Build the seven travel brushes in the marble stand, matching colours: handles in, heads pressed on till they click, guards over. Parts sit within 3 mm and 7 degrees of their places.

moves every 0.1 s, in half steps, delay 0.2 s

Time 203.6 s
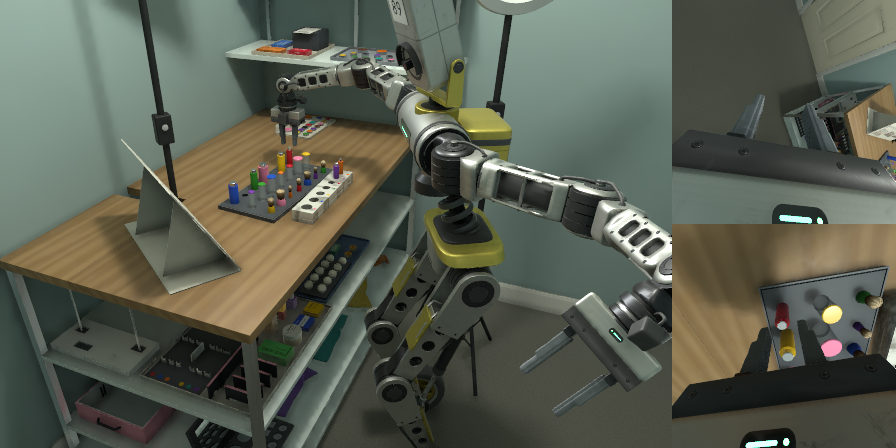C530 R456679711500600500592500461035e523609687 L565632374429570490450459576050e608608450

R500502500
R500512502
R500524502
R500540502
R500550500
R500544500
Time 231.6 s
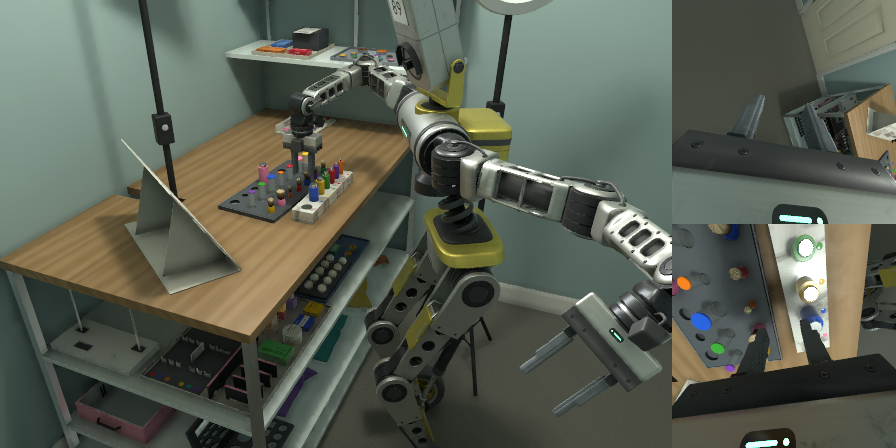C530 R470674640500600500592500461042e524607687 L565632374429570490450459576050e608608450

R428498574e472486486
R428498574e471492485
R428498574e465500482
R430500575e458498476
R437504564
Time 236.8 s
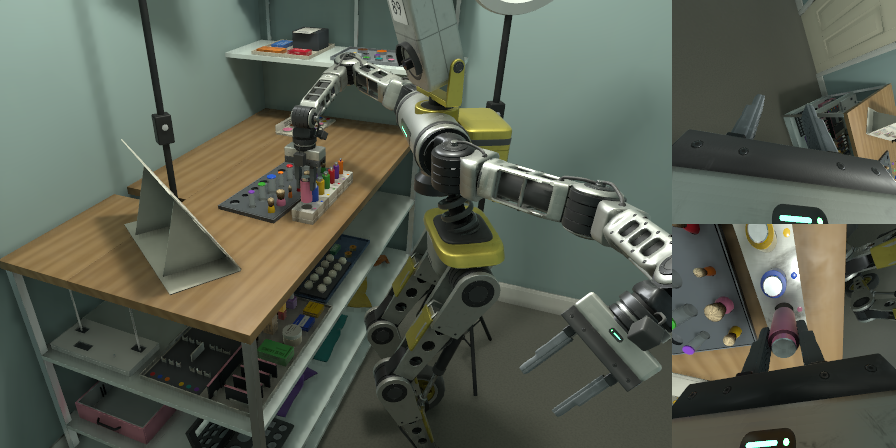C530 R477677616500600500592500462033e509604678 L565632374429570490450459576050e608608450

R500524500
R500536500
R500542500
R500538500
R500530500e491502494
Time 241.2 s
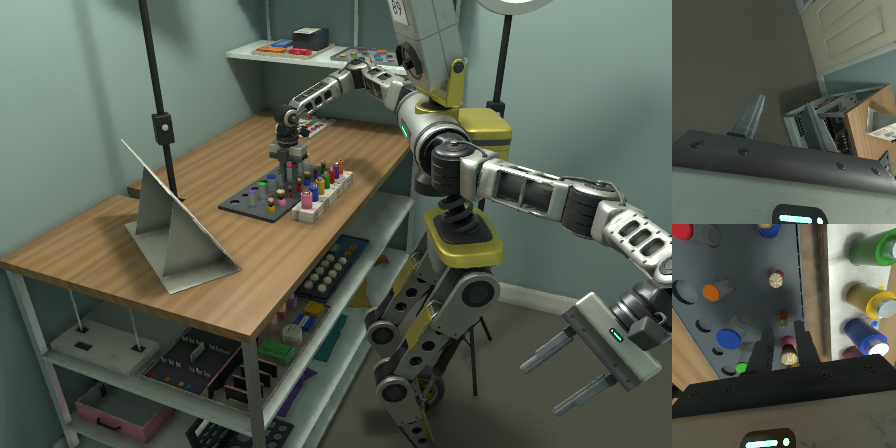C530 R462689645500600500592500462027e517610684 L565632374429570490450459576050e608608450

R500530500
R500516500
hold
hold
R500498500500500500473
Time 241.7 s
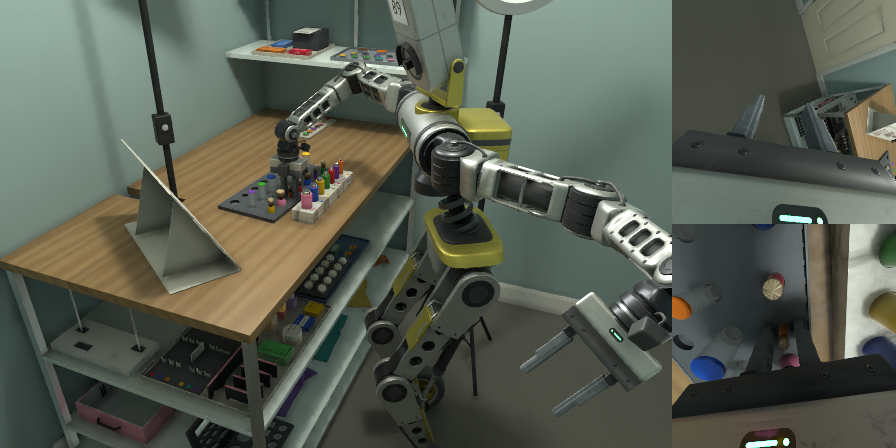C530 R462699645500600500592500462027e515612683 L565632374429570490450459576050e608608450

hold
hold
hold
R500498500
R500486500
R502470500
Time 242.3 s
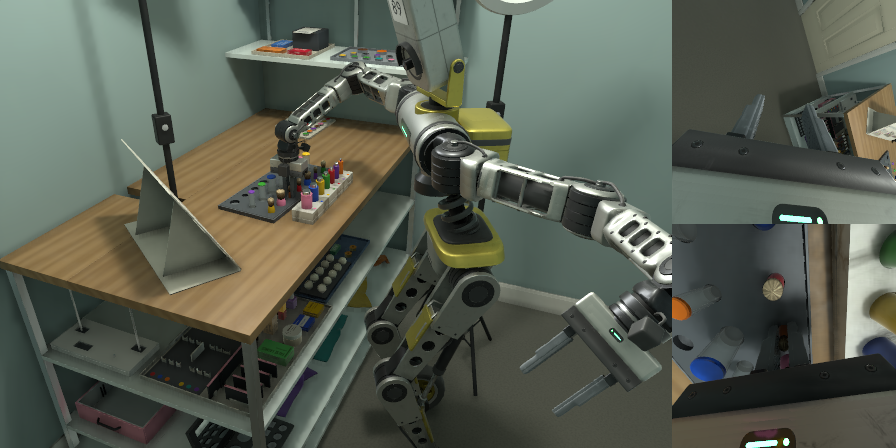C530 R462698645500600500592500462011e516612683 L565632374429570490450459576050e608608450

R511450507
R523438517
R546444535
R562454551
R573462559
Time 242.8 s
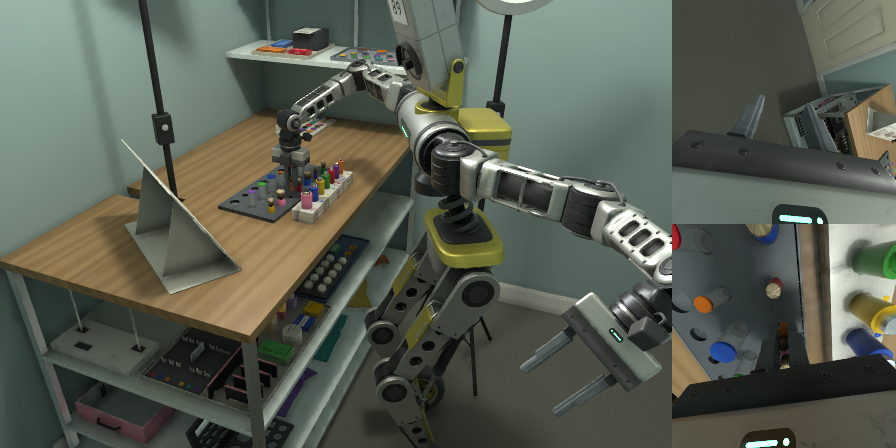C530 R466687648499600500592500462011e526610688 L565632374429570490450459576050e608608450

R575464560
R575464558
R575464560e602542500
R575466560
R572470555
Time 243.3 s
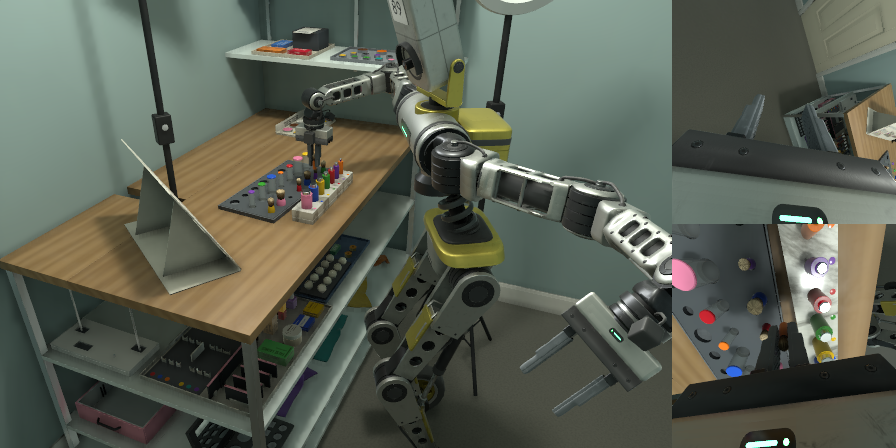C530 R486676664499600500592501462011e555619693 L565632374429570490450459576050e608608450

R561478548
R547488539
R529504525
R513518513
R505516505
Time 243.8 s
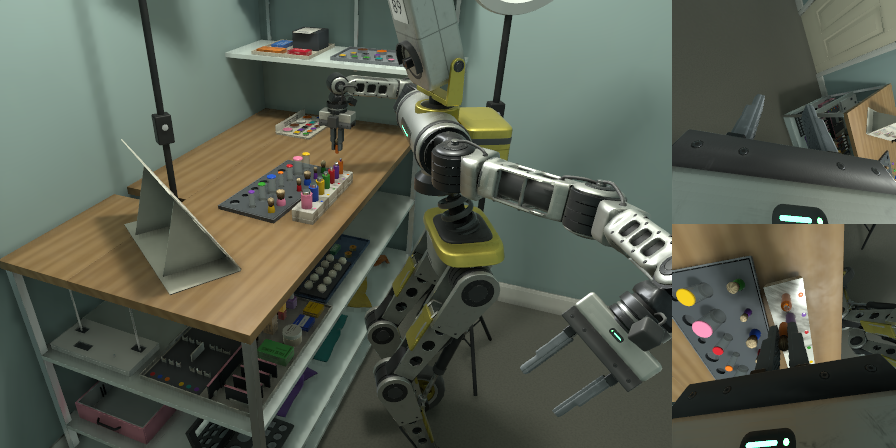C530 R502670677499600500592500462011e573626689 L565632374429570490450459576050e608608450

hold
hold
hold
R500510500
R500520500
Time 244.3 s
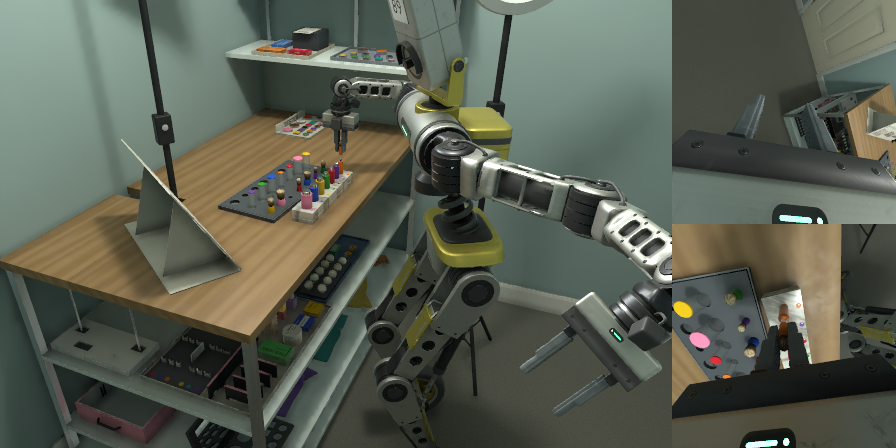C530 R503672678500600500592500462011e574626689 L565632374429570490450459576050e608608450

R500526500e504508499
R500524500
R500522500
R502524500
R502522500
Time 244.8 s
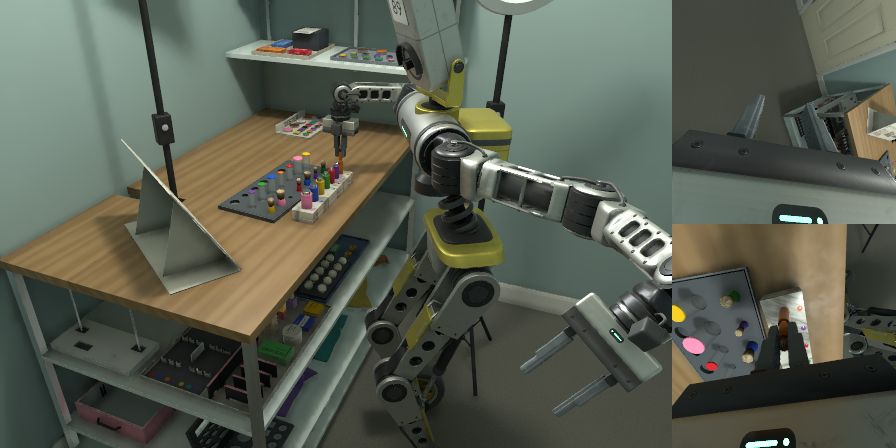C530 R503677678499600500592501462011e574627689 L566632374429570490450459576050e608608450

hold
hold
R502506500
R502500500
R500494500
R500488500
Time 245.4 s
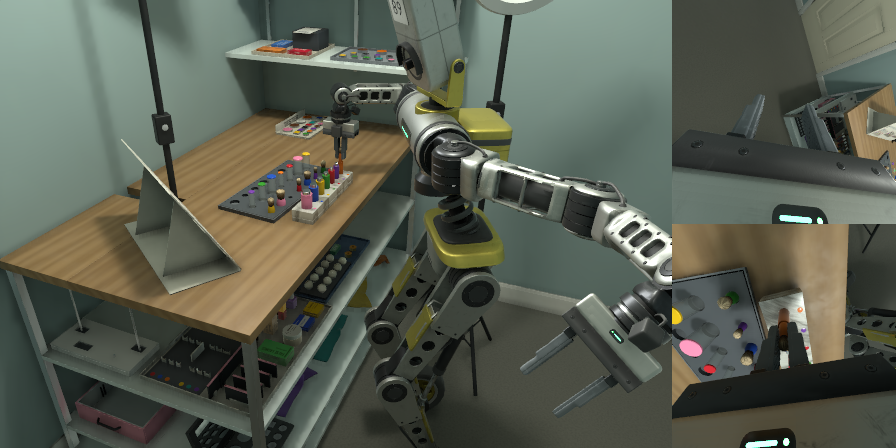C530 R503678678500600500592500462011e575627689 L565632374429570490450459576050e608608450

hold
hold
hold
R500506500
R500510500
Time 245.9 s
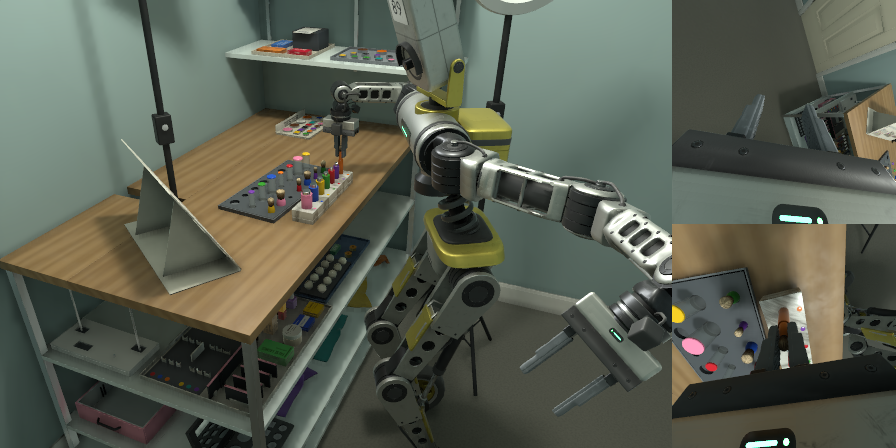C530 R503677678500600500592500462011e574626689 L565632374429570490450459576050e608608450

R500508500
R500502500500500500512
hold
hold
hold
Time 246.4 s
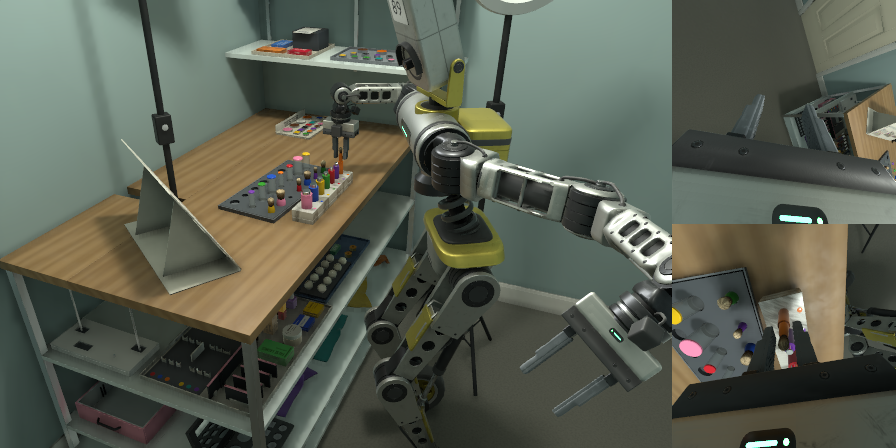C530 R503678678500600500592500462023e575626689 L565632374429570490450459576050e608608450

R500498500
R500486500
R498468500
R496446501e485500503
R489432504e478490507
R472446506e464476513
R455474508500500500506
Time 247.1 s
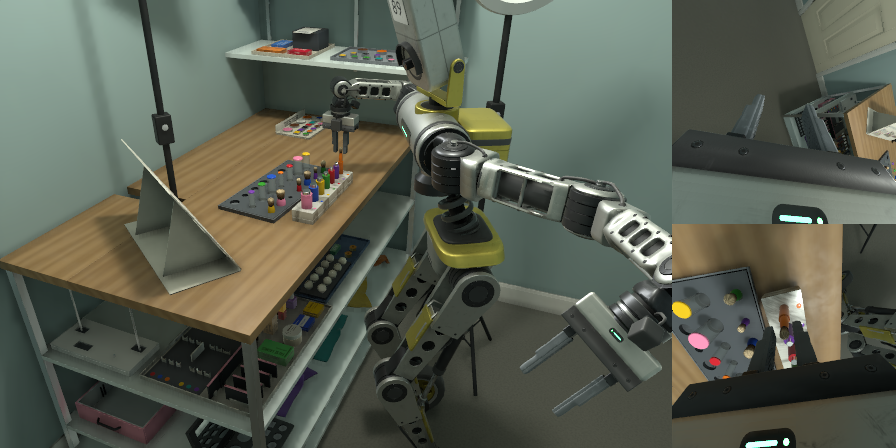C530 R502669678500600500592500462023e572625690 L565632374429570490450459576050e608608450

R436508512
R427538516
R431554515
R444556512502500500500
R470550508
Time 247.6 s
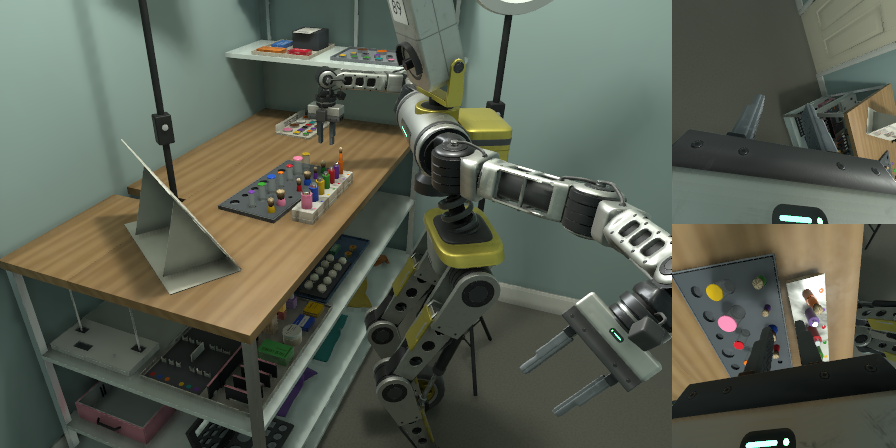C530 R487669682500600500592500462029e557618693 L565632374429570490450459576050e608608450

R491538502
R500522500
hold
hold
hold
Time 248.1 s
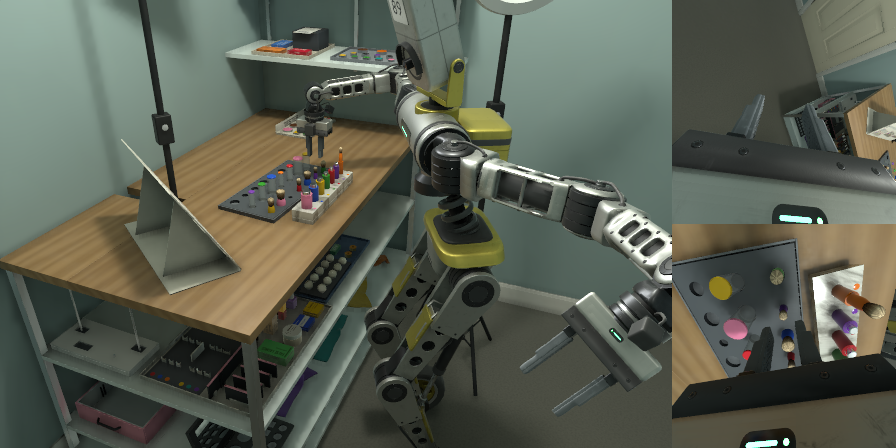C530 R481679683500600500592500462029e552616693 L565632374429570490450459576050e608608450

R500512502
R500526502
R500542502
R500554500
R500560500
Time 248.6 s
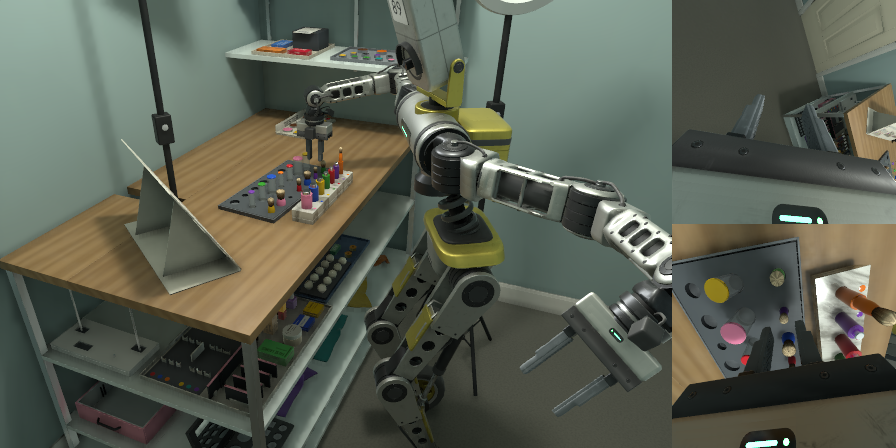C530 R481684683500600500592500461029e551616693 L565632374429570490450459576050e608608450

R500558502
R500546500
R502530500
R502514500
R500504500
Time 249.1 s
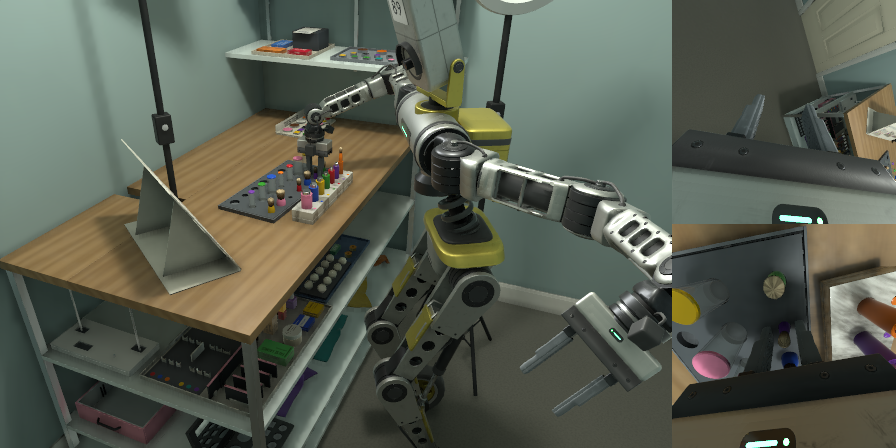C530 R481698683500600501592500461029e547616693 L565632374429570490450459576050e608608450

hold
R500500500500500500471
hold
hold
hold
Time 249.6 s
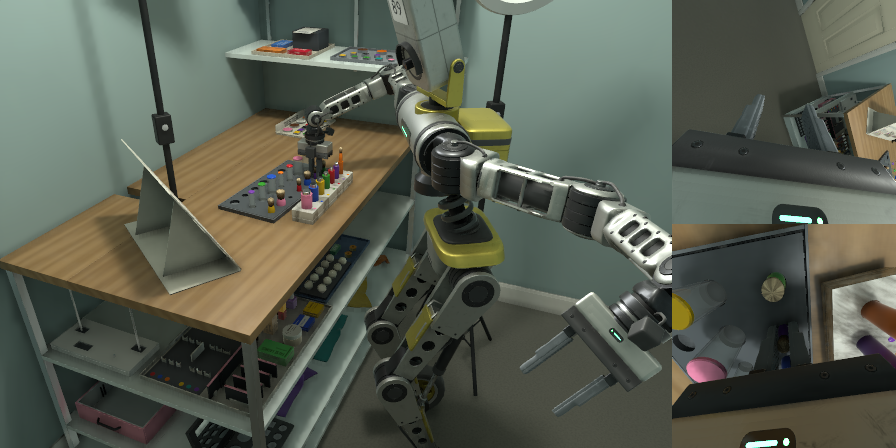C530 R481698683500600501592500462013e547616693 L565632374429570490450459576050e608608450

R500498500
R500484500
R500464498
R503438497
R508418493e531508499
R525414479e541516499
R547424463
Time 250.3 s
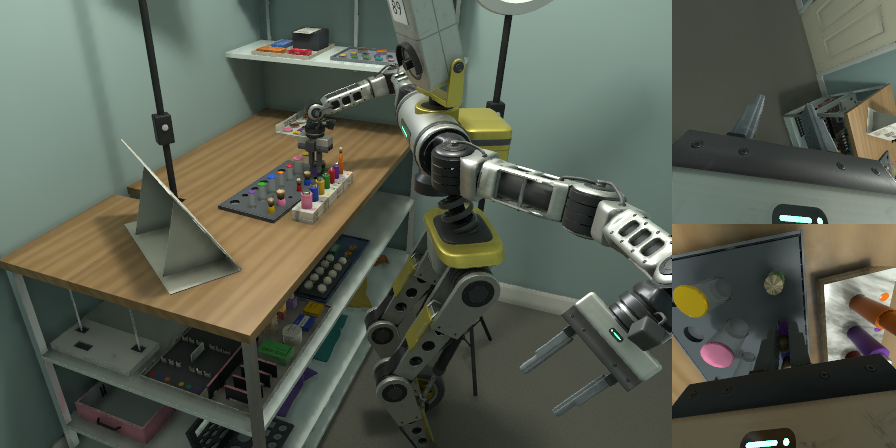C530 R482688683499600501592501462013e552616693 L565632374429570490450459576050e608608450

R562446452
R567470447
R555486457
R537494471
R518498485
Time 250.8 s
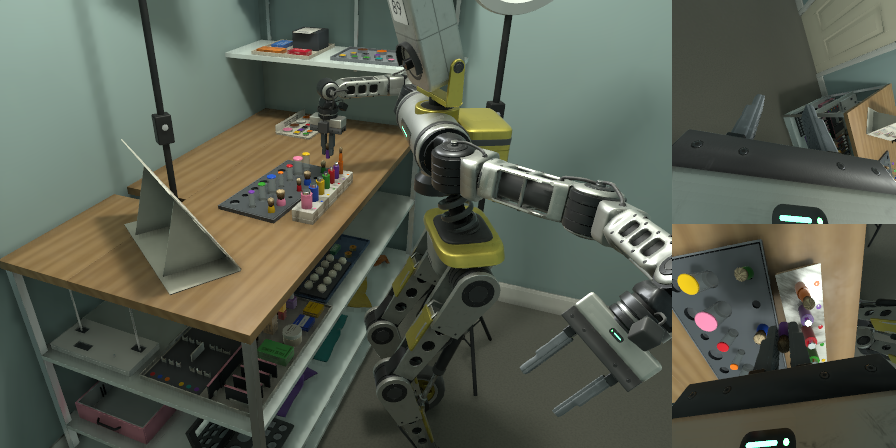C530 R496673672499600501592501462013e566621692 L565632374429570490450459576050e608608450

R507500495
hold
hold
R500512502
R502522502
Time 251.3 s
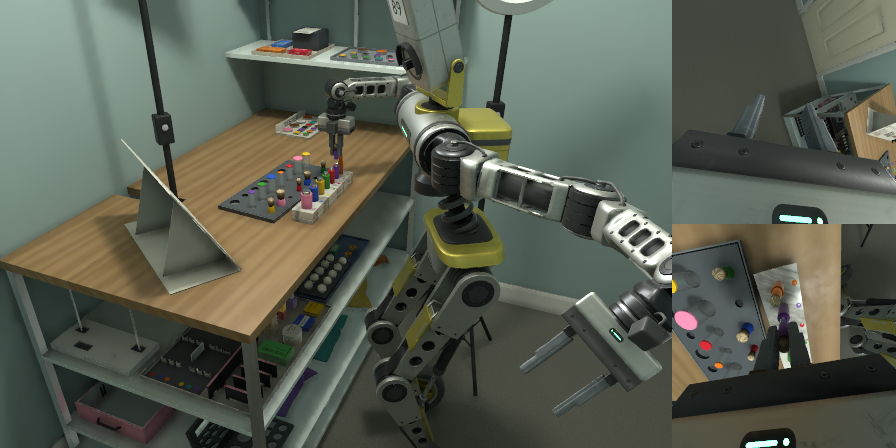C530 R499672669500600501592500462013e568621691 L565632374429570490450459576050e608608450

R502524502e502506498
R500524500
R500524500
R502524500
R502522500
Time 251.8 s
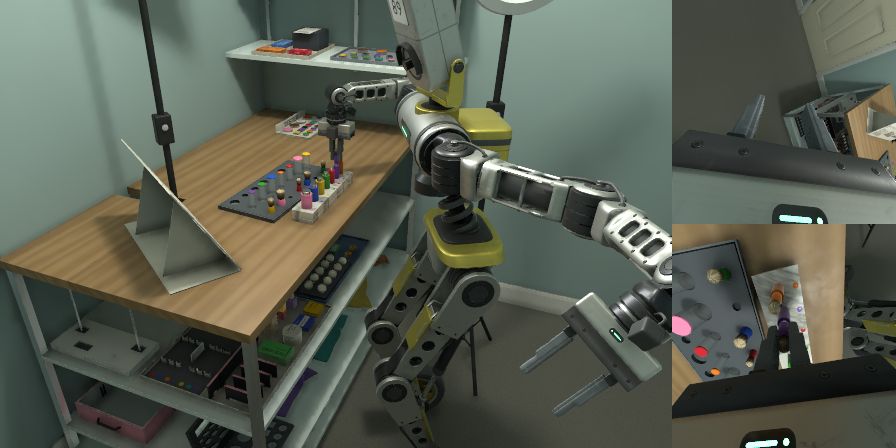C530 R499677669499600501592501462013e568621691 L566632374429570490450459576050e608608450

hold
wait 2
R502508502
R502500502
R502494500
R500490500
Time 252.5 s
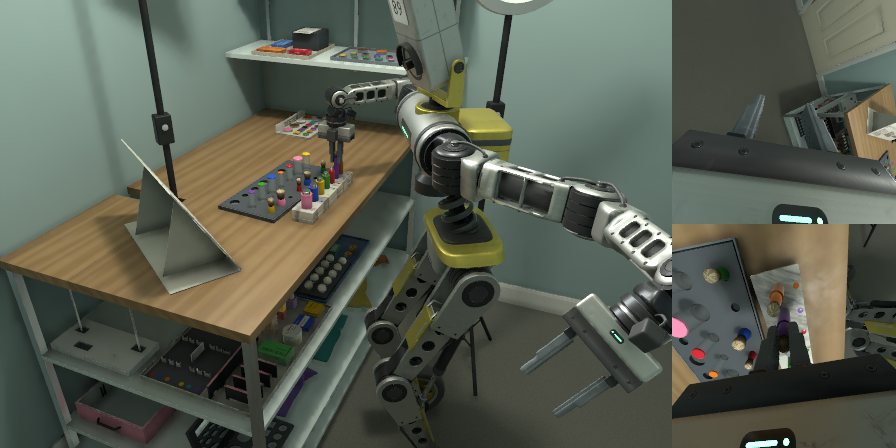C530 R499678669500600501592501462013e568621691 L565632374429570490450459576050e608608450

R500492500
R500496500
hold
hold
R500506500
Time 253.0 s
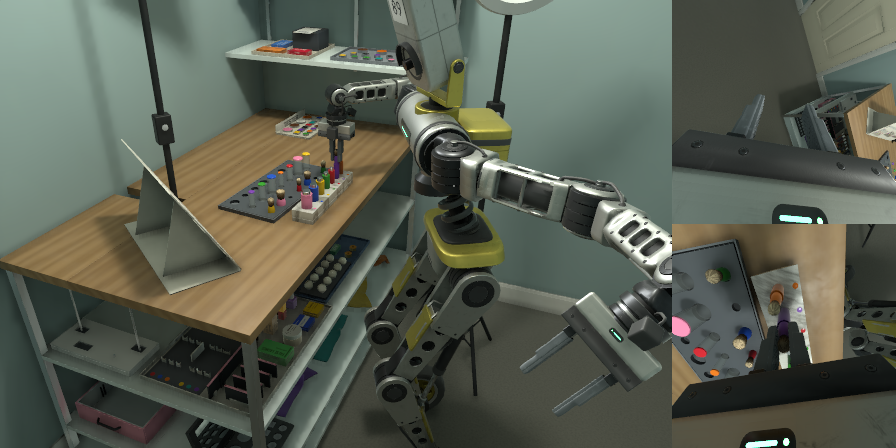C530 R500677670500600501592500462013e568621691 L565632374429570490450459576050e608608450

R500512500
hold
R500502500500500500512
hold
hold
hold
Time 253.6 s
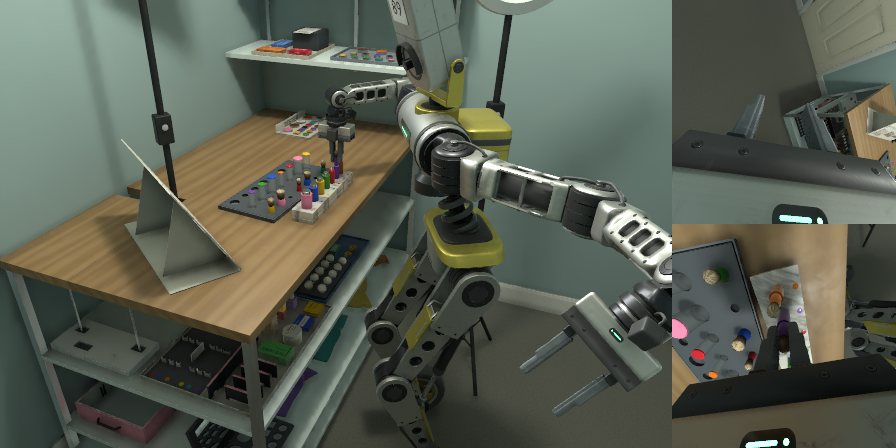C530 R500678670500600501592500462025e568621691 L565632374429570490450459576050e608608450

R500498500
R498488500
R498472500
R496452499
R493438496e487508501
R479444491e470502506
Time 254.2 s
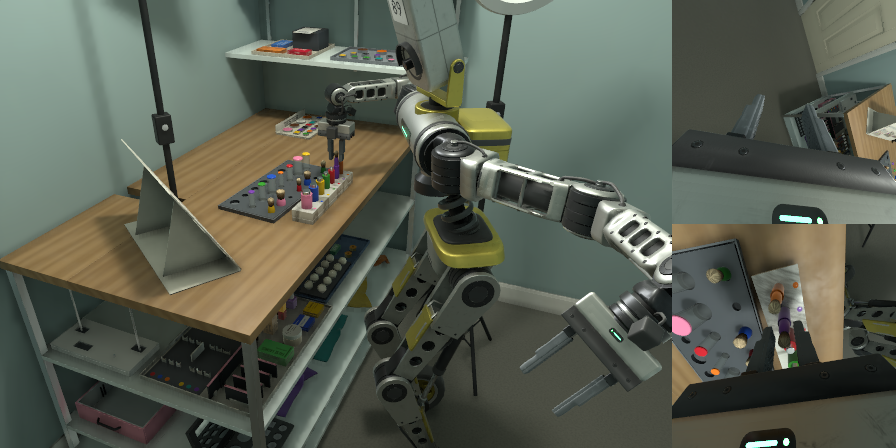C530 R499674669500600500592500462025e568621691 L565632374429570490450459576050e608608450

R464464488500500500506
R447496480
R434522475
R426542473
R426548473
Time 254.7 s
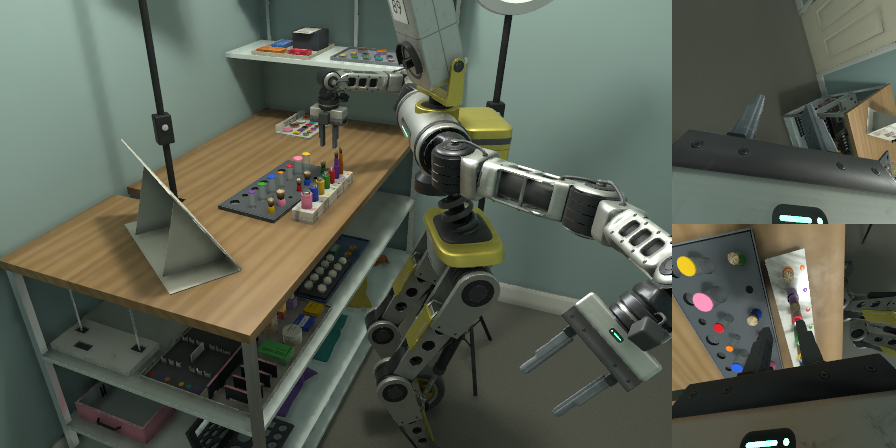C530 R490665666500600500592500462031e554617693 L565632374429570490450459576050e608608450

R430548474
R437544478
R454532484
R472520490
R485510495
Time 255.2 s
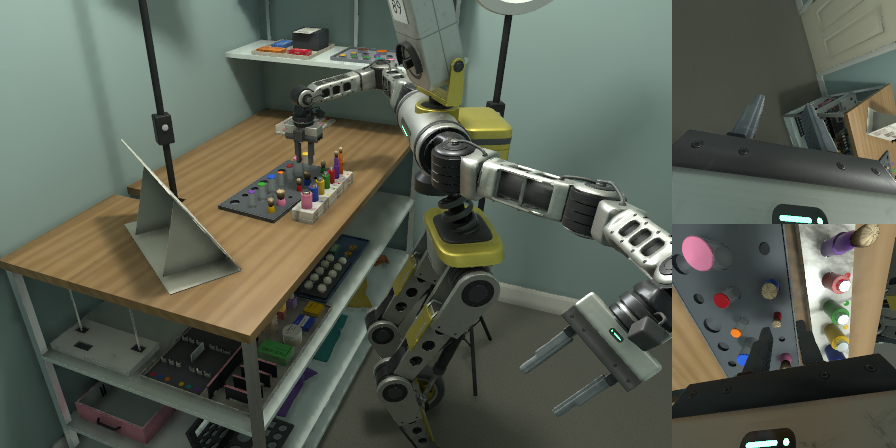C530 R471677659500600501592500462031e534611691 L565632374429570490450459576050e608608450

hold
hold
hold
R502512500
R502526500
